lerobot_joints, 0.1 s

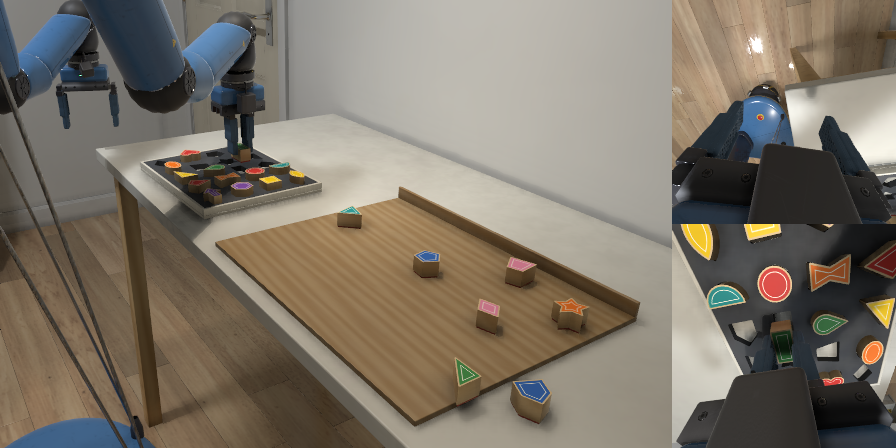R joints -35 26 75 0 -101 133, 500 78 68, 0 0 -100, -99 14 0, 22. L joints 40 2 109 0 -111 20, 355 447 68, 0 0 -100, 87 -50 0, 94. Torso joints 710. Base. Camera -227 -974 462, 63 66 -41, 73 -68 2
{"right_j1.pos": -35.0, "right_j2.pos": 26.3, "right_j3.pos": 75.1, "right_j4.pos": -0.1, "right_j5.pos": -101.4, "right_j6.pos": 132.9, "right_grip.pos": 24, "left_j1.pos": 40.1, "left_j2.pos": 2.0, "left_j3.pos": 109.0, "left_j4.pos": 0.1, "left_j5.pos": -110.9, "left_j6.pos": 20.2, "left_grip.pos": 100, "t1.pos": 709.8, "forward.pos": 0.0, "left.pos": 0.0, "turn_left.pos": 0.0}

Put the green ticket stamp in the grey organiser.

{"right_j1.pos": -35.0, "right_j2.pos": 26.0, "right_j3.pos": 73.3, "right_j4.pos": -0.1, "right_j5.pos": -99.3, "right_j6.pos": 132.4, "right_grip.pos": 21, "left_j1.pos": 40.1, "left_j2.pos": 2.0, "left_j3.pos": 108.9, "left_j4.pos": 0.1, "left_j5.pos": -110.9, "left_j6.pos": 20.2, "left_grip.pos": 100, "t1.pos": 709.8, "forward.pos": 0.1, "left.pos": 0.1, "turn_left.pos": 0.0}
